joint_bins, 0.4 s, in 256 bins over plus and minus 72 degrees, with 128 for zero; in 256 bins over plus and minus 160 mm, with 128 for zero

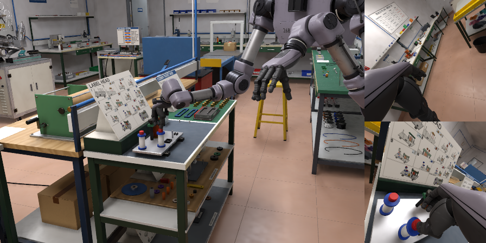R joints 16 7 72 -33 -87 90, 483 -445 935, 0 -5 -100, 0 -100 5, 33, tips 15 23 124, 23 71 125, 5 71 126, -11 40 66, -27 38 59. L joints 14 27 138 -160 104 -171, 438 231 1196, 13 16 -98, -99 11 -12, 96, tips 15 12 123, 26 -105 124, 5 -106 125, -16 -106 122, -40 -102 103. Torso joints 627. Base. Camera 1144 921 1424, -48 -83 -30, -86 51 -2

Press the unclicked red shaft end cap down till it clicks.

128 128 124 128 131 130 87 128 128 128 128 128 128 128 128 128 128 128 128 128 128 128 128 129 128 128 128 128 255 128 128 128 128 128 128 128 128 128 128 128 128 128 128 128 128 128 128 128
